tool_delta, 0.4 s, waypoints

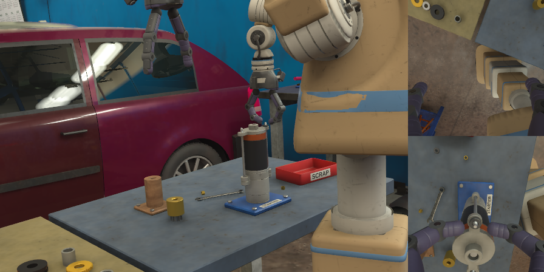R 152 251 1371, 0 100 0, 65 0 -76, 26, tips 0 -22 130, 0 21 130. L -67 44 930, 0 100 0, 43 0 90, 126, tips 0 75 146, 0 -74 147. Base. Camera 470, -1 19 98, 100 7 0

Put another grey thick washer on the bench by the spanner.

R500500506500500500499t500501500i500500500 L500500500 B500500500
